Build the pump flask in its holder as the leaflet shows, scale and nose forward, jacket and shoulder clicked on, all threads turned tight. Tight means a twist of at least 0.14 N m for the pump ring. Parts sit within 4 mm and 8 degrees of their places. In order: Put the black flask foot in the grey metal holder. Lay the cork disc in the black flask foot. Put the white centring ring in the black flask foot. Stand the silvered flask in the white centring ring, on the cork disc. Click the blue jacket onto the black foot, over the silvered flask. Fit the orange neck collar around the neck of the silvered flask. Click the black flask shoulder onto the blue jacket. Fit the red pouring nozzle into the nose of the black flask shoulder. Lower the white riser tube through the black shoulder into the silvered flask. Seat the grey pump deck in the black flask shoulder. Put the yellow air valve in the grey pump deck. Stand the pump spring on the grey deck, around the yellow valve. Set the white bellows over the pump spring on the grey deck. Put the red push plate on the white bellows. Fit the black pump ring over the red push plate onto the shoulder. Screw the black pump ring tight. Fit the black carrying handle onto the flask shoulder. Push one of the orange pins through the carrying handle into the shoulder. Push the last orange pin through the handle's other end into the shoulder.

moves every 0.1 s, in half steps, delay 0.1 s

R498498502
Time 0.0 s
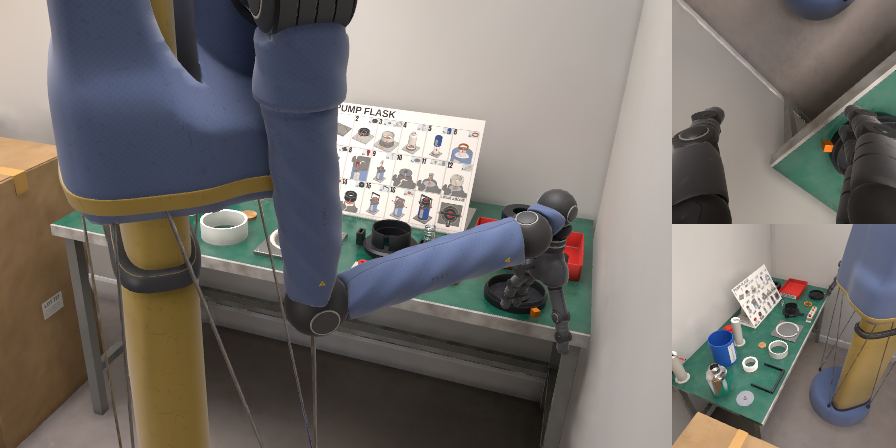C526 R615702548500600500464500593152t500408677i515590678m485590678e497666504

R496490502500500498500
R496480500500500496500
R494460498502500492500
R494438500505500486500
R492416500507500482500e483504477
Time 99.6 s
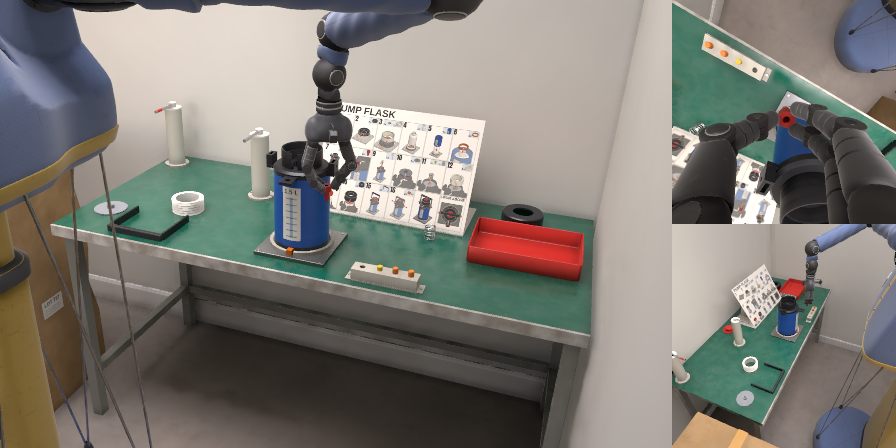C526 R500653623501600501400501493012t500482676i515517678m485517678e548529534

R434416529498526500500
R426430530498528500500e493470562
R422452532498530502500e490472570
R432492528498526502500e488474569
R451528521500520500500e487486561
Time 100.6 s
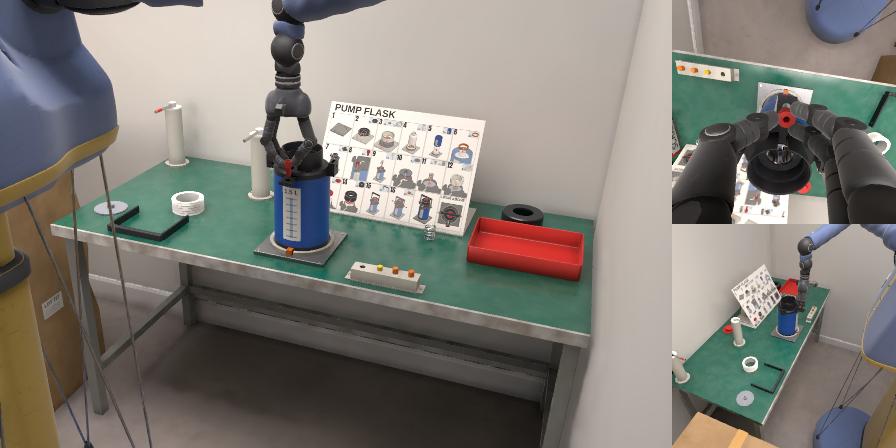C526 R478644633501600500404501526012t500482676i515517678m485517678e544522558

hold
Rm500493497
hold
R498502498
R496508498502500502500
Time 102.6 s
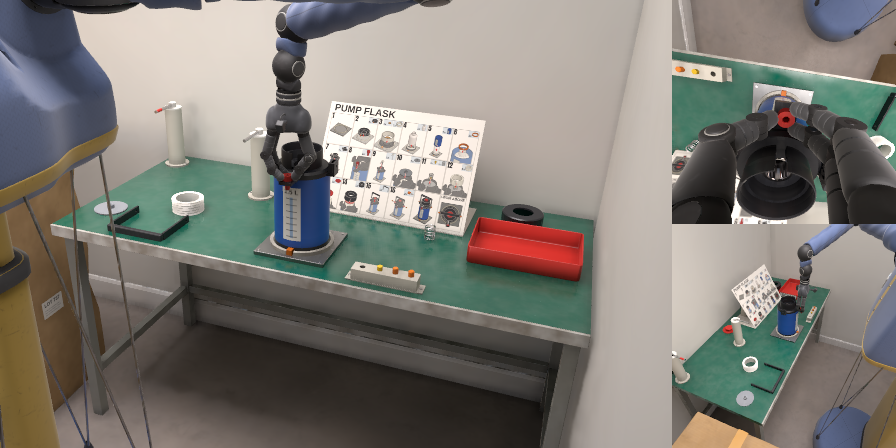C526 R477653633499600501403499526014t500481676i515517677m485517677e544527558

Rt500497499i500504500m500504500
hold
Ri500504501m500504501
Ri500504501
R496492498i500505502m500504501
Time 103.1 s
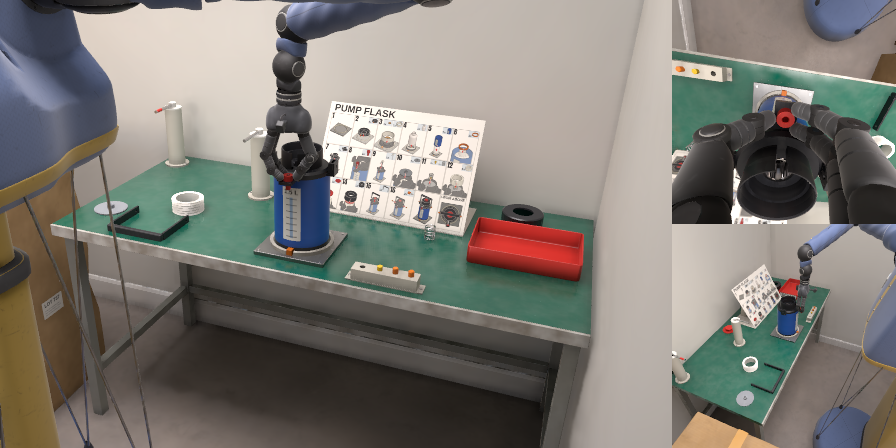C526 R478654633499600501403499526019t500477675i515519677m485519677e544527558

R496480498e502488494
R498458500t500500501i500502500
R498432500t500499501
R491424516t500497501i500501500m500502500
R483430547e490464536
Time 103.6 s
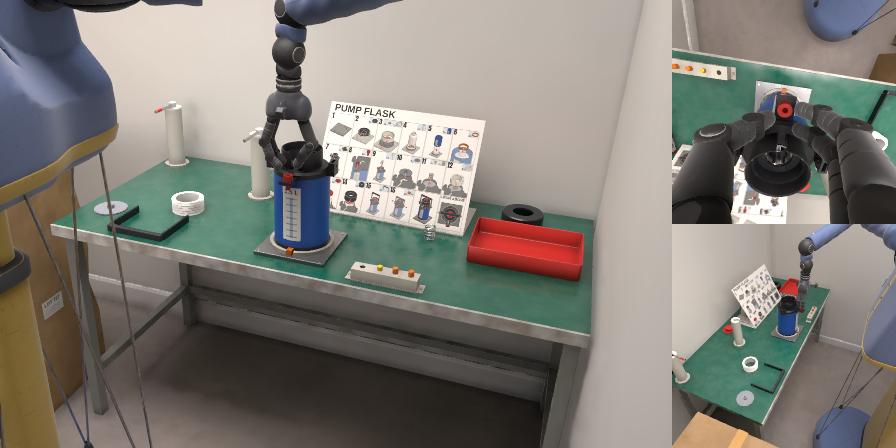C526 R477643633499600502403499526024t500477676i515523678m485522678e545523556

R478454577498502500500e478466573
R473478597i500501500e469456594
R470492605e463466600
R470496603500502498500e461484596
R471500599e461500588
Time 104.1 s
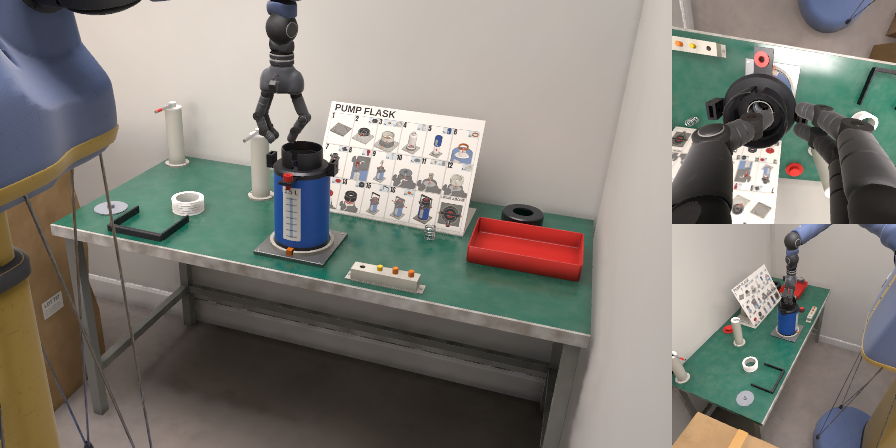C526 R471636657499600501404499527027t500475676i515524678m485524678e538512576

R471500599502502500500e459504584
R473504601502502500500e455508584
R471506601e451510584
R471512601500502498500e452514580
R471514601e448518579
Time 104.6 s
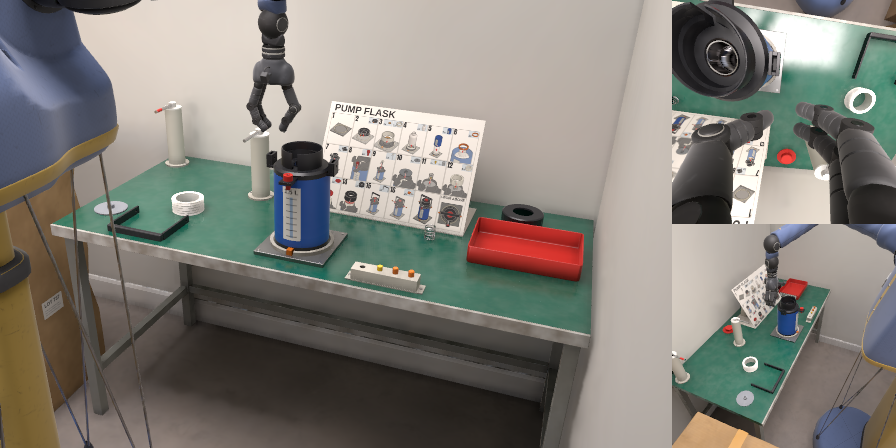C526 R464637684499600500404499529027t500474676i515524678m485524678e525512600

R473516599502504500500e442518579
R473516599
R471518599502502498500
R471518599502502498500
R471518601
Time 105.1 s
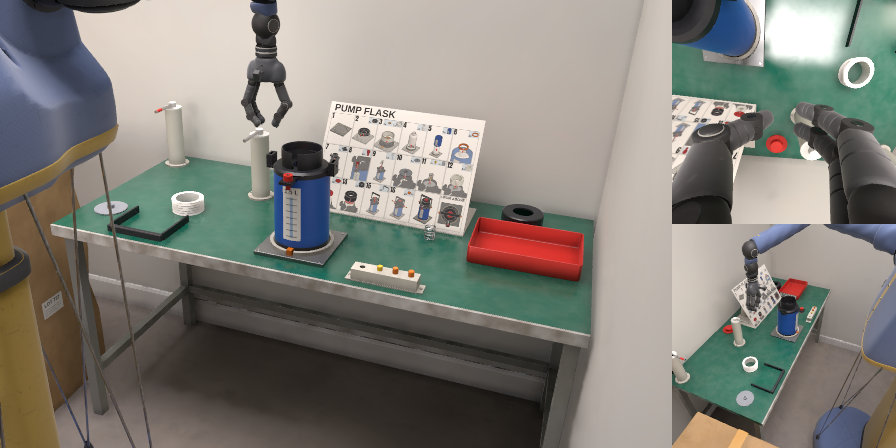C526 R457643711500600499405500531027t500474676i515524678m485524678e509517622

R473518599502502498500e424524570
R473516595e416522570
R475514587502502498500e423524562
R480510569e435524549
R488506545e452520533
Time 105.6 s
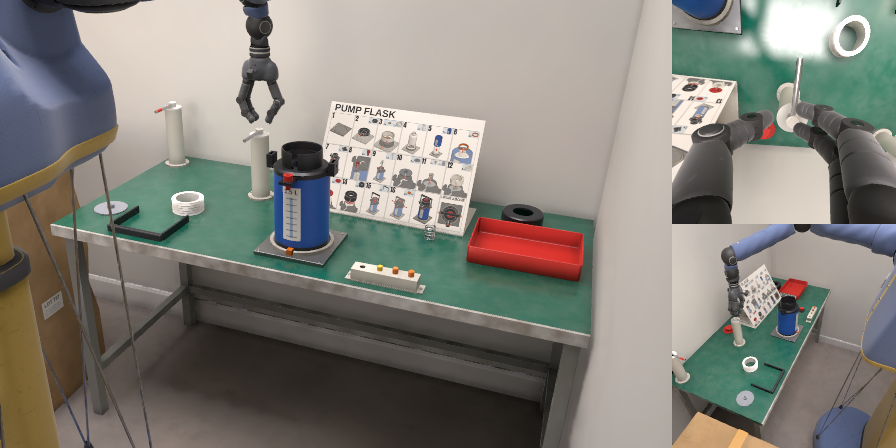C526 R450648737500600499406500533027t500474676i515524678m485524678e487522640

R493502522e471514518
R496498508
R498498500
hold
hold
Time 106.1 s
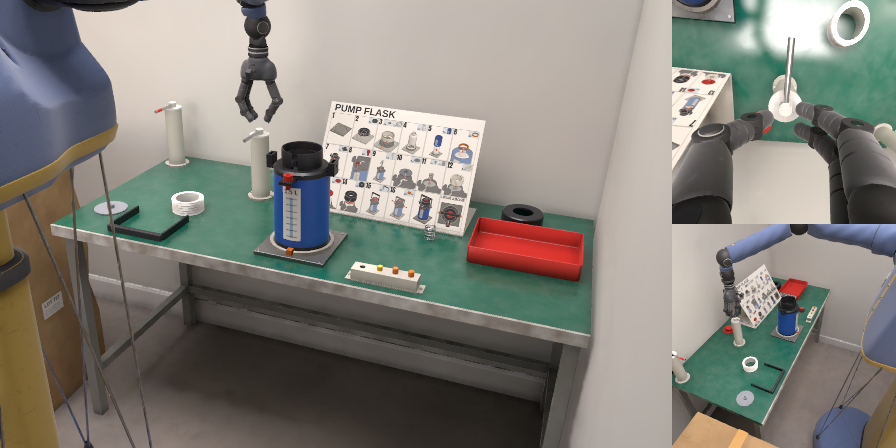C526 R449649741500600500406500533027t500474676i515524678m485524678e481524644

R498504498
R498514498500502500500
R498528498
R498538498
R498532498
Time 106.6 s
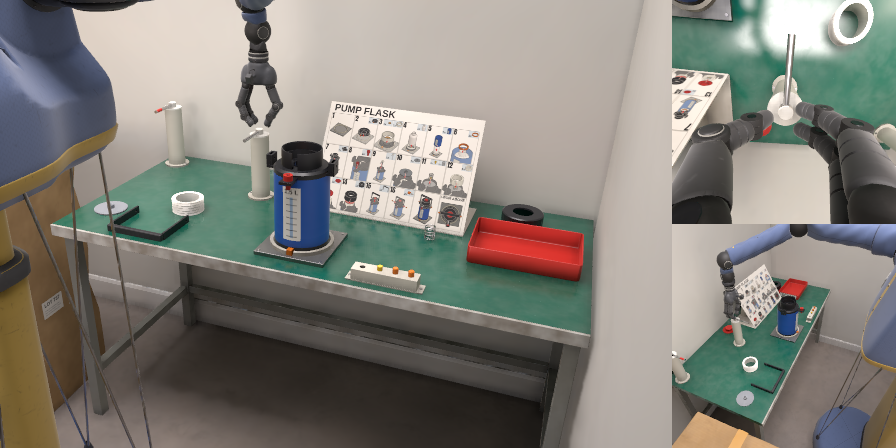C526 R449654741500600499406500534027t500474676i515524678m485524678e481526645

R496520498502502500500t500504500i500496500m500496500
R496510498i500495500
R496506498t500505500m500496500
Rt500505500i500495500m500496500
Ri500495500m500496500
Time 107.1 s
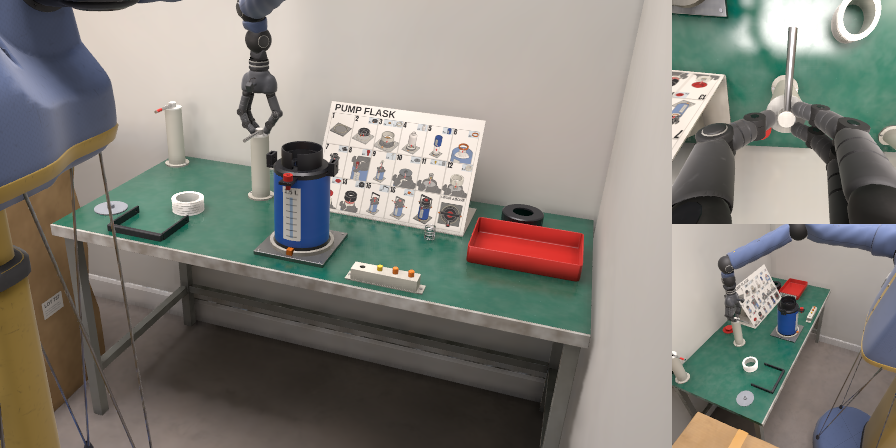C526 R449658741500600500406500535019t500479676i515520678m485520678e480530645

Rt500505500i500495500m500496500
Rt500502499i500499499m500499499
R498500498t500505498i500497499m500497499
Rt500509496i500494497m500494497
Ri500493497
Rt500509497m500493498
R496496498i500493498
R496486498
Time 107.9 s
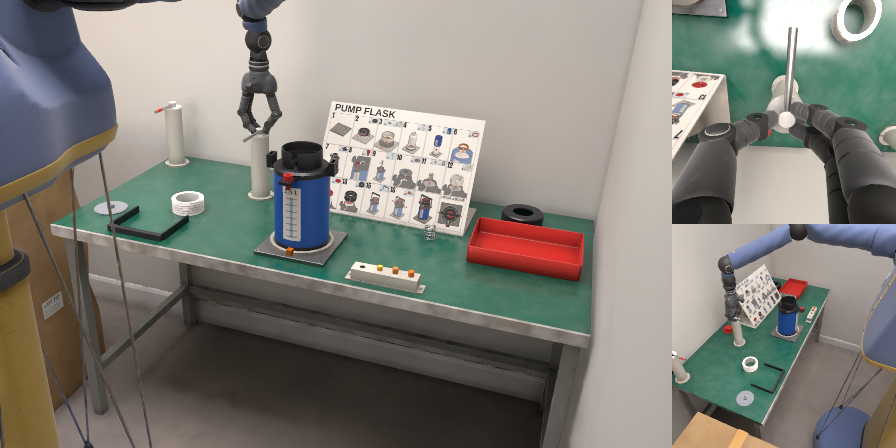C526 R449659741500600500406500535013t500482676i515517677m485518677e480531645

R498470498
R498440498
R498416498
R498396498e500442498
R496390498e498434498
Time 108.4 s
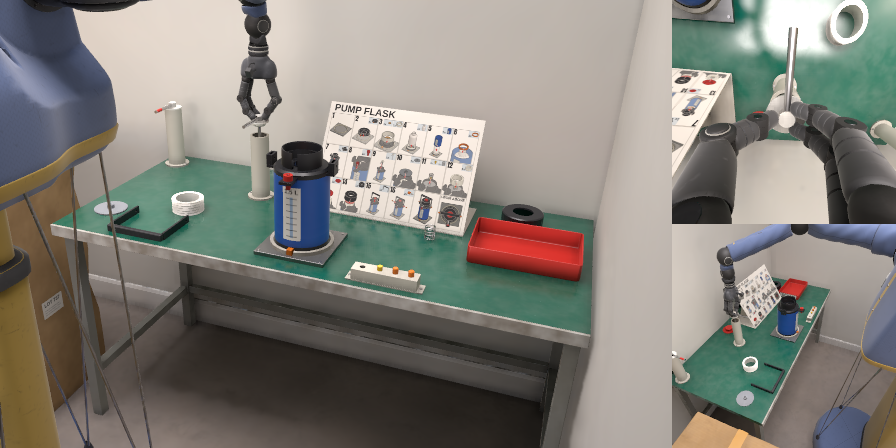C526 R449645741500600501406500535013t500482676i515517678m485518678e483524643

R496386500e488424501
R496386500e484414499
R496388500e482418497
R498388494e482414493
R507398474e501424480
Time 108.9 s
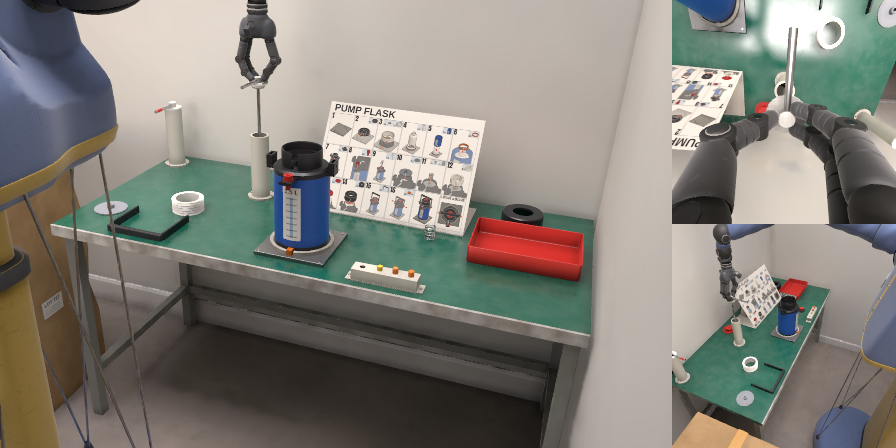C526 R449616741500600501406499535013t500482676i515517678m485518678e483502640

R517410451e526436463
R530436423498498500500e551454447
R537458408e558450435
R539470400e560454429
R537468400e562466427
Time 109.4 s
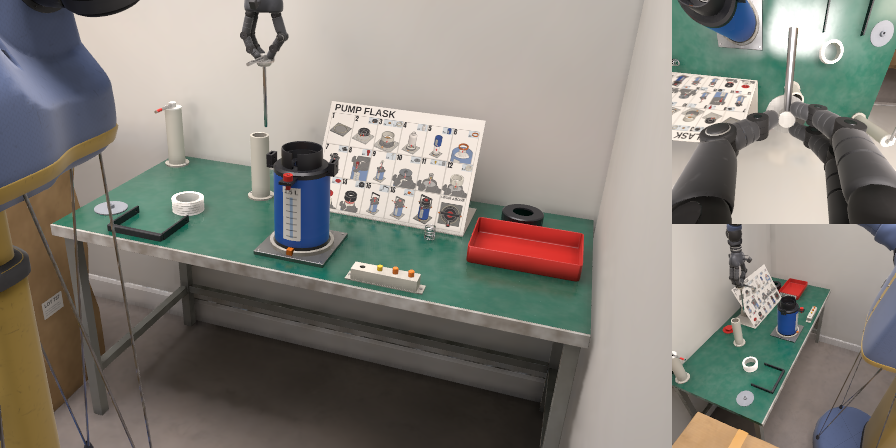C526 R456598724500600501406500534013t500482676i515517678m485518678e493483627

R537468400e564480423
R537468402e562486423
R537470402e560488419
R537470400e557488417
R539470400e555492415
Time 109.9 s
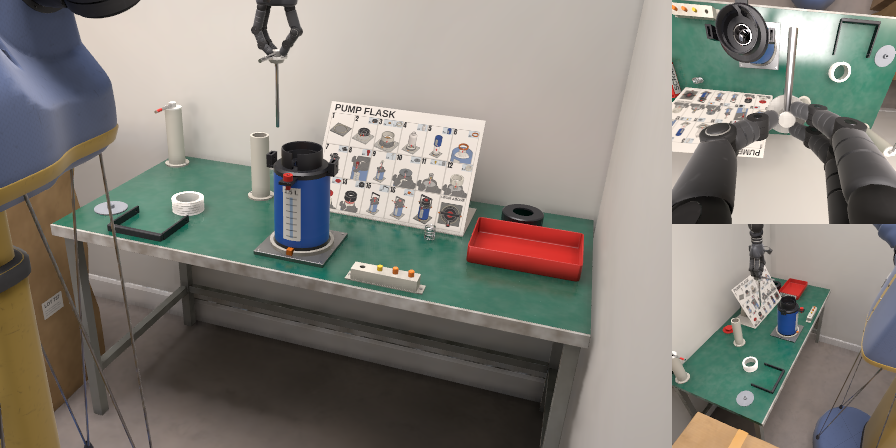C526 R467590698500600501406500534013t500482676i515517678m485518678e511474604

R539470400e553494413
R539474400498498500500e551498409
R539478400e547504408
R539486398e547512406
R537498400e543518410
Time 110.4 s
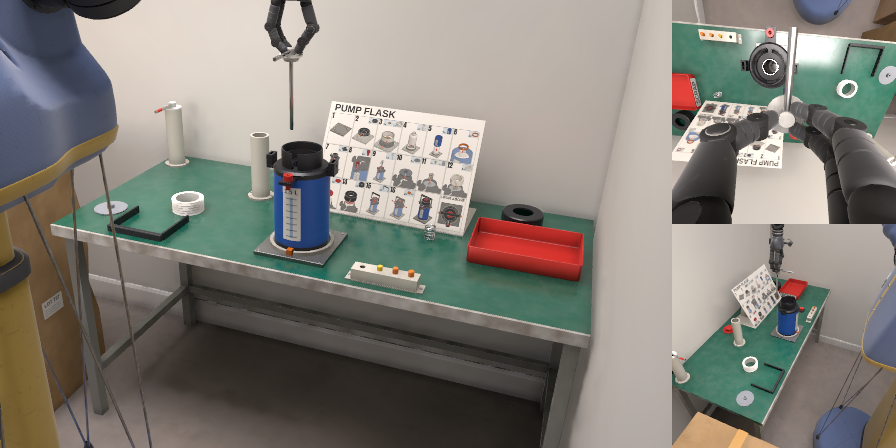C526 R479584671500600501406500533013t500482676i515517678m485518678e526472579

R530522422
R521544445
R509546472
R500534492
R496516500498500500500
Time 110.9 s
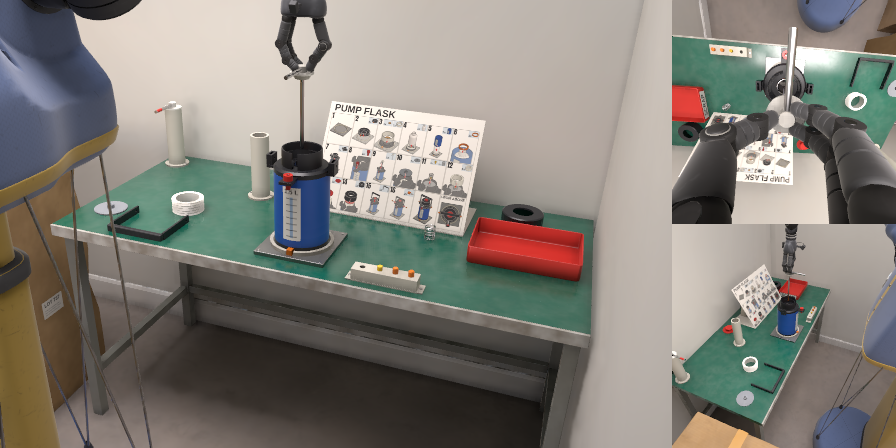C526 R486592656500600500406500533013t500482676i515517678m485518678e534479563

hold
hold
hold
R498508498
R498524498502498500500
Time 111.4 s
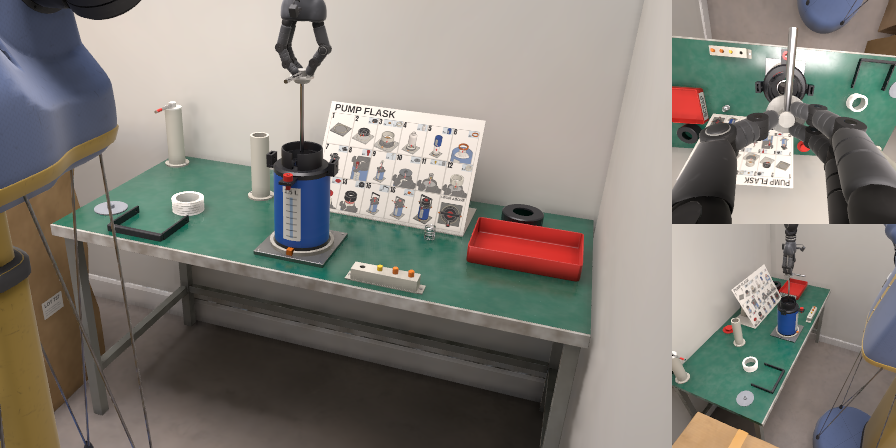C526 R485593656500600500406500533013t500482676i515517678m485518678e535480564

R498548498e508524502
R498566498e507532510
R496580500e507540518
R496588498e509548519
R496588500e509550519
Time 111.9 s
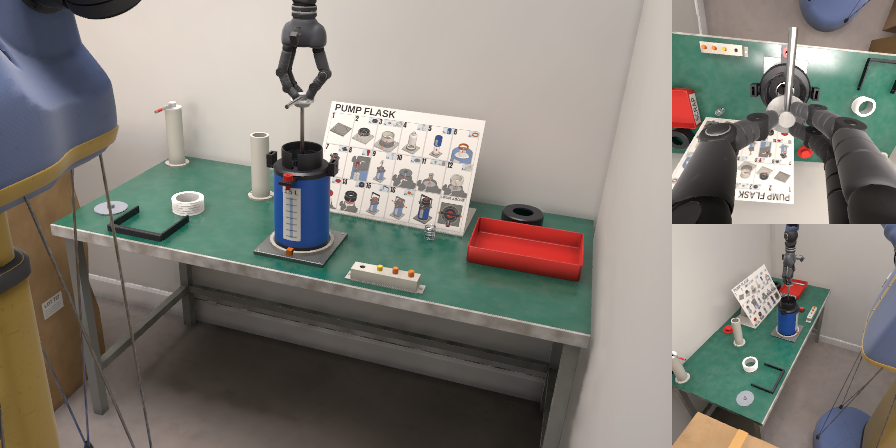C526 R486611656500600500405500532013t500482676i515517678m485518678e536486567

R496588498e507550518
R498584498e505548518
R498574498e512558507
R496552498e512558501
R496532498e510544497
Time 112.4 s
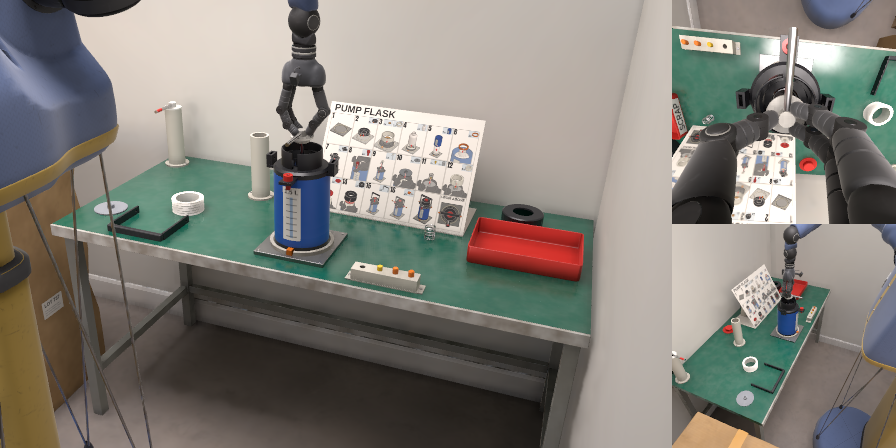C526 R485633656499600500405500532013t500482676i515517678m485518678e537499573

R498512500
R498502498
hold
hold
R498506500
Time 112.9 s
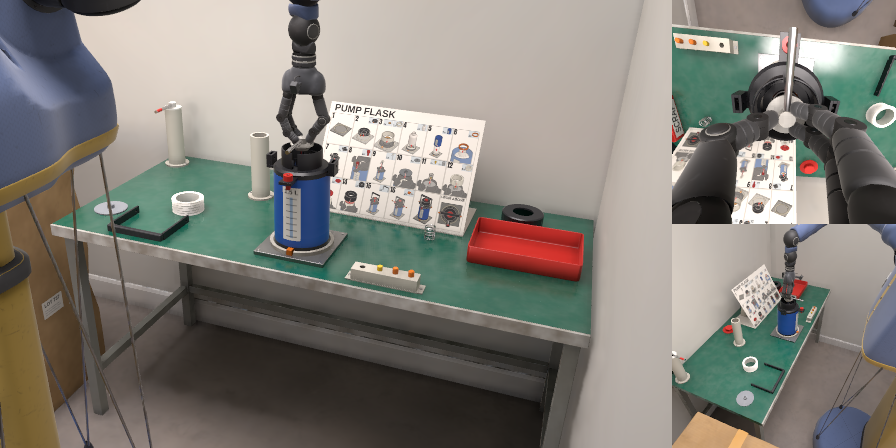C526 R486637656500600500405499532013t500482676i515517678m485518678e538504573

R498518502
R498526500500500502500
R496528498
R496528498
R496526500e502532504
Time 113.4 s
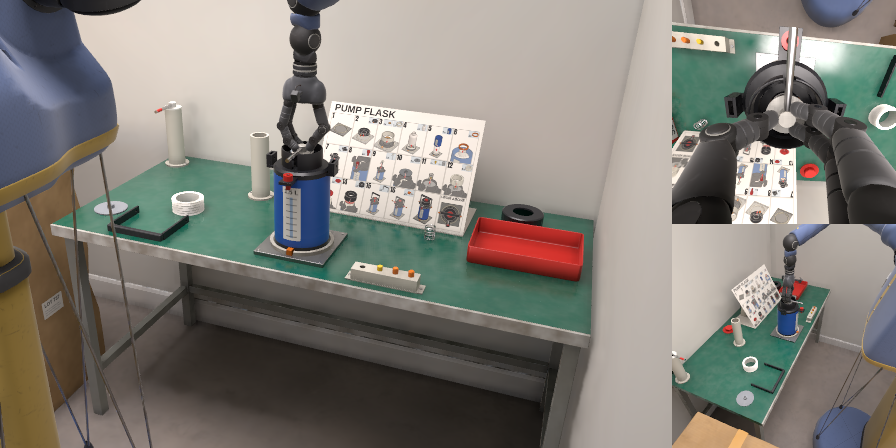C526 R486643656499600500405499532013t500482676i515517678m485518678e538507574

R496524498e506538496
R498520498e504536496
R498510498e504522494
hold
R496496500
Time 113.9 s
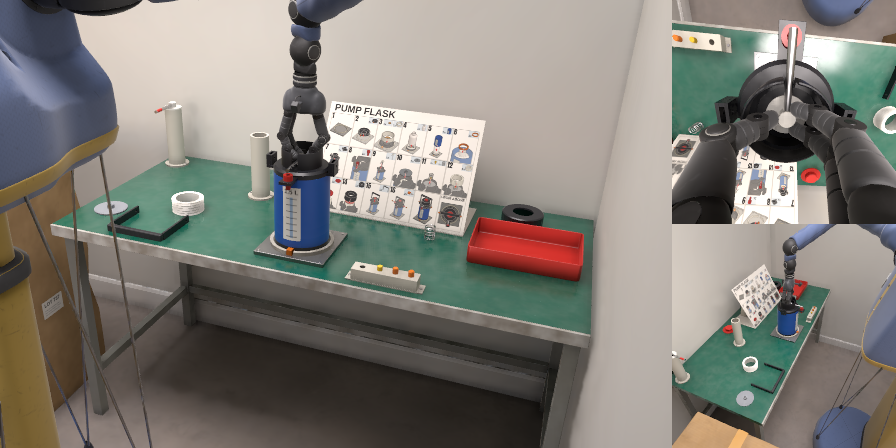C526 R486649656499600500405498532013t500482676i515517678m485517678e539514574

hold
Rt500506497i500495498m500495498
Rt500502499i500498499m500498499
Rt500499500i500501500m500501500
Rt500498500i500502500m500503500
Ri500503500
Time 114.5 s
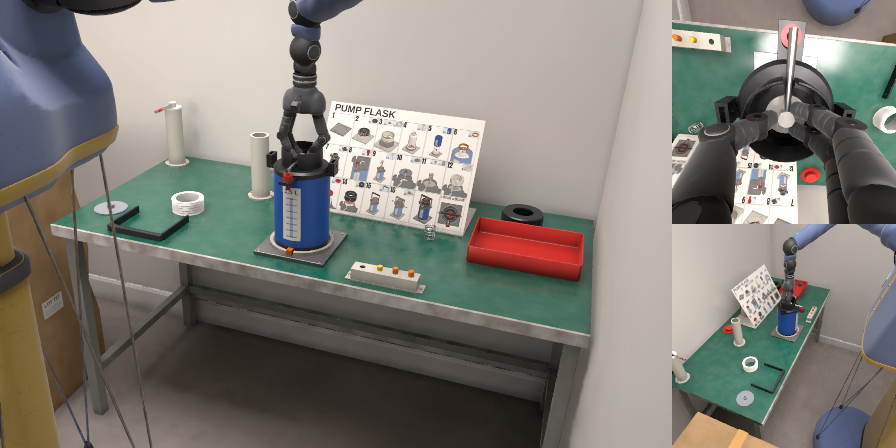C526 R486649656499600500405499532014t500481676i515517678m485517677e539515574

hold
Rt500498500
R496488500m500503500
R496474500i500503501m500504501
R496454498
R498444498i500501500
R498450498m500499500
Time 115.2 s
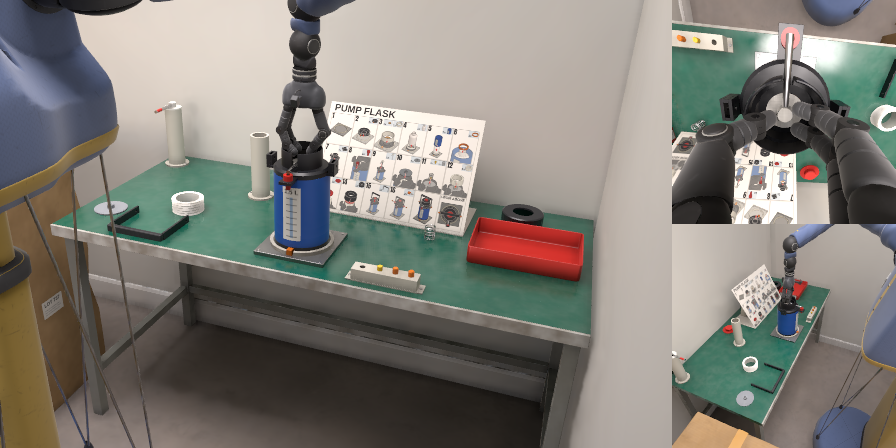C526 R485644656499600501405499532019t500479676i515520678m485521678e539512573

R498466498m500499500
R496484498t500499500
R498494500
hold
hold
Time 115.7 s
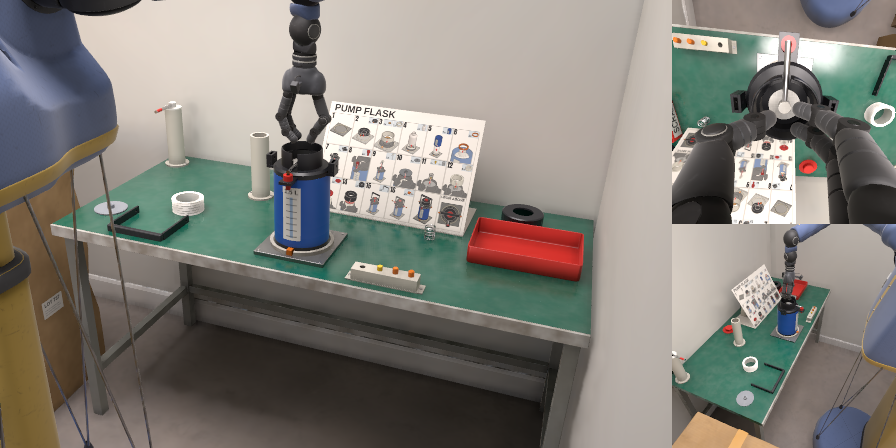C526 R486636656499600501405498532020t500478676i515521678m485520678e539509571

R496496498m500501500
Rt500490504i500510503m500510503
Rt500467508i500531506m500532506
Rt500447504i500555503m500554503
Rt500444496i500555497m500555497
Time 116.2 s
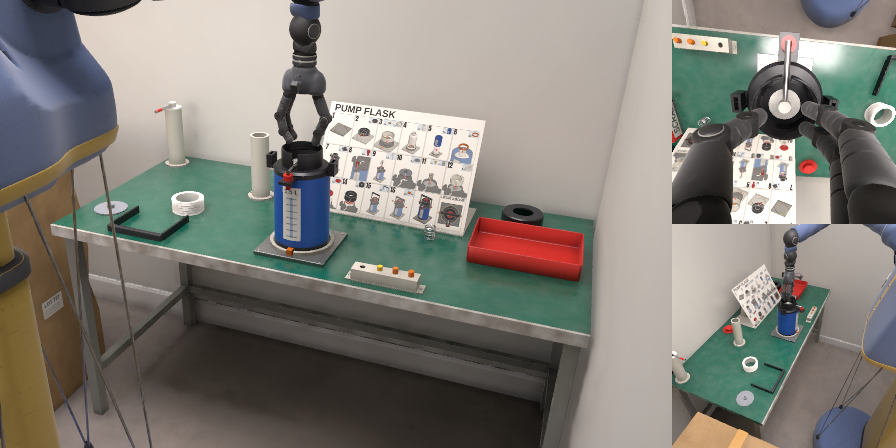C526 R486636656499600500405498532062t500456683i515541683m485541683e539509571

Rt500464494i500537494m500538494
Rt500480494i500519495m500519495
hold
Rm500503499
R496496500t500504500i500496500m500497500
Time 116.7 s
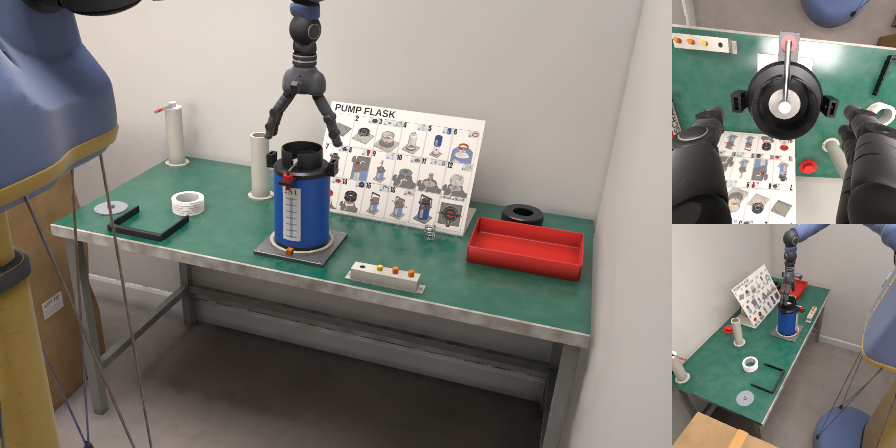C526 R486636656499600500405499532152t500408677i515590678m485589678e539509571

R486496503t500513500i500488500m500489500e495498512
R472496508500498498500t500512500i500489500m500489500e491492524
R447496517500494498500t500510499i500490499m500490499
R425496526500490500500t500507499i500490499m500490499
R408494533500488500500t500506500i500489500m500489500
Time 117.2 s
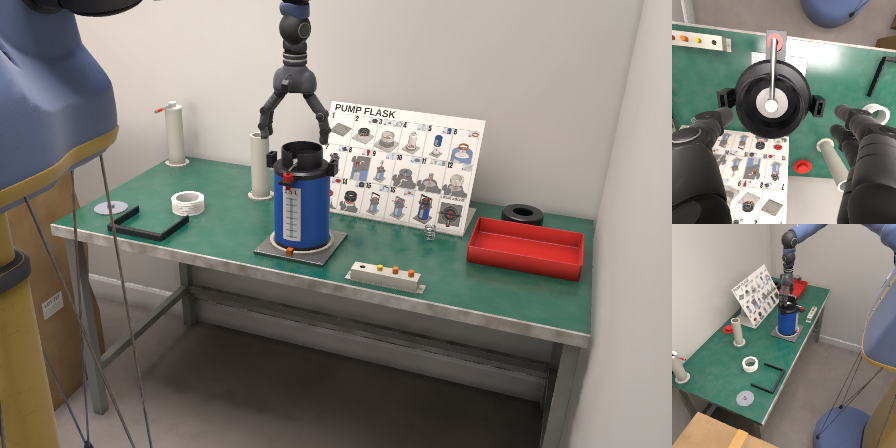C526 R478636659499600500404499529130t500422677i515575678m485575678e537508577

R400496535500486500500t500506500i500488500m500489500e462496580
R396498537500486500500t500507500i500488500m500488500e453496588
R396502537500486500500t500508500i500488500m500489500e453502584
R398510535500488500500t500508500i500488500m500488500e449512583
R400520535500488500500t500508500i500488499m500488500e448518581
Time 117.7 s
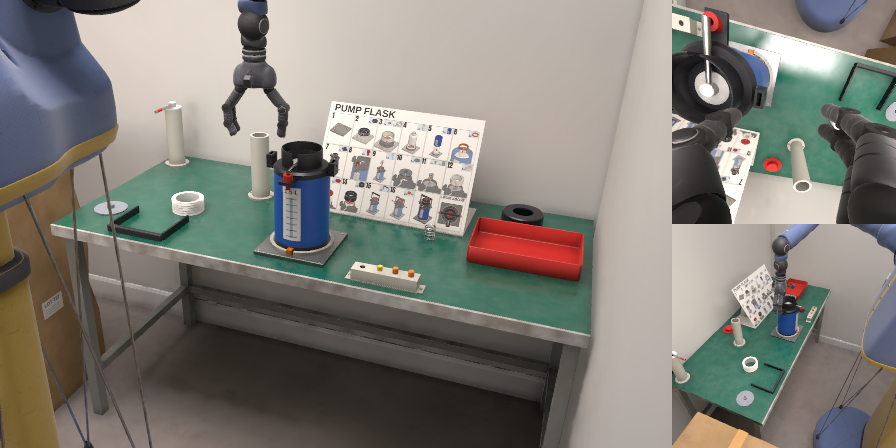C526 R451637669500600500401500517101t500433677i515556678m485558678e525507599

R402530535502488502500t500509500i500488494m500488496e446526577
R404538533502488502500t500509500i500488488m500488490e442532575
R408544531502488500500t500510500i500487484m500487484e440536573
R410550531500488500500t500510499i500489488m500488486e438542571
R412550531500488500500t500512492i500489494m500489492e436544567
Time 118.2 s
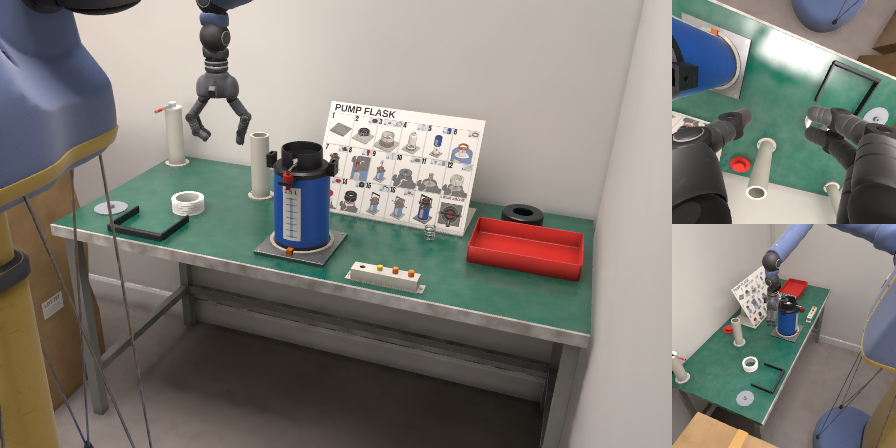C526 R426647678500600500400500506066t500447677i515535663m485536665e508513622

R412552531502488500500t500512487i500490499m500490498e435544563
R412552531502488500500t500512484i500495499m500494499e431542560
R410552529502488500500t500511490i500496500m500495500
R410552529502488500500t500508495
R410552531502490500500t500506499m500498500
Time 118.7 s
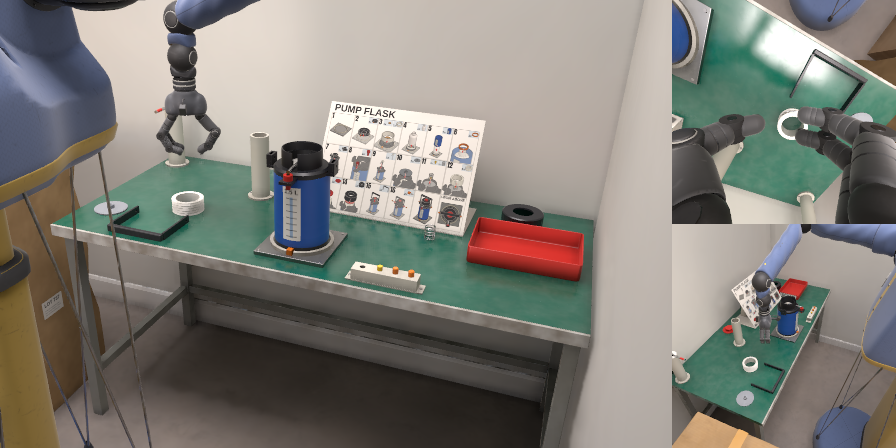C526 R403662686500600499400500495035t500467659i515525660m485525660e488524640

R412552531502490500500t500505500e421546546
R412552531502488500500t500505500e418540544
R412550531502488500500t500504499i500499499m500499499e414542541
R410550529502488500500t500502500i500499500m500499500e414548535
R412552529502488500500t500501499i500498499m500498499e412548531
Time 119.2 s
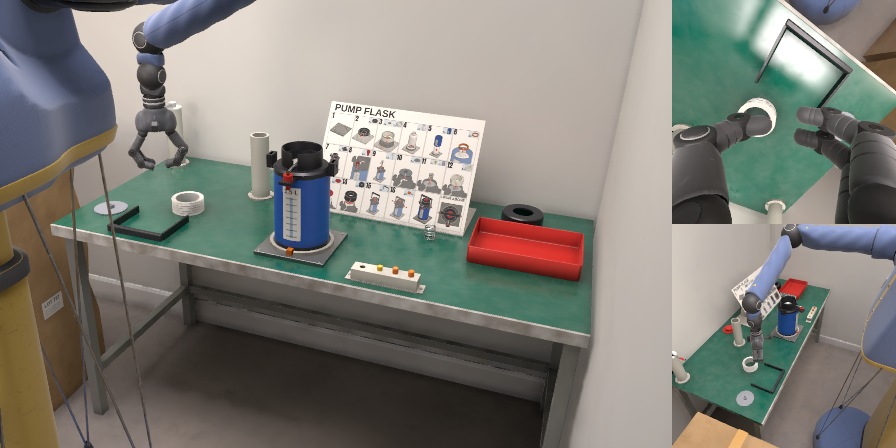C526 R379677695500600499401500484026t500475658i515523660m485523660e465536652

R412552531502490500500t500501500i500500501m500500501e410546527
R412554529502490500500i500501500m500501500e407546525
R412552531502488500500e407544519
R412552531502488500500e399548517
R414552531502490500500e397546513
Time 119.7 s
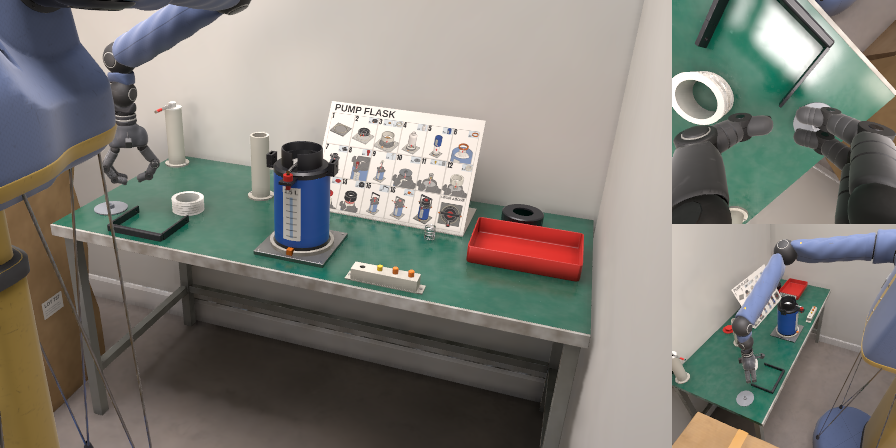C526 R356691704500600499403500474025t500476658i515523660m485523660e440548660

R420550528504490500500e410554505
R431544524504490500500e430566494
R453534516502494500500e450556491
R476522507502496500500
R490510503
